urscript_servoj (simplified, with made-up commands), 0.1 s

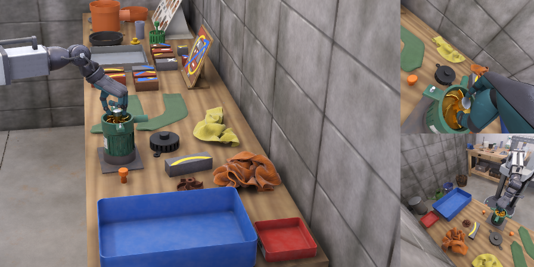R joints -30 89 98 -17 -56 29, 657 312 183, -1 -1 -100, 99 10 -1, 15, tips 15 23 122, 15 72 123, 7 35 85, -9 31 75, -18 32 67. Torso joints 699. Base. Camera 981 -1387 990, -2 89 -46, 100 3 1
servoj([-0.5198, 1.5468, 0.098, -0.3018, -0.9823, 0.5089])
rq_move(213)
set_thumb([0.015, 0.023, 0.122])
set_index([0.015, 0.072, 0.123])
set_middle([0.007, 0.035, 0.085])
set_ring([-0.009, 0.031, 0.075])
set_little([-0.018, 0.032, 0.067])
set_torso([0.699])
set_base([0.000, 0.000, 0.0000])

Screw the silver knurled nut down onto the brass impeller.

servoj([-0.4329, 1.5451, 0.094, 0.0852, -0.9133, -0.1452])
set_middle([0.006, 0.036, 0.086])
set_ring([-0.009, 0.031, 0.078])
set_little([-0.018, 0.033, 0.069])
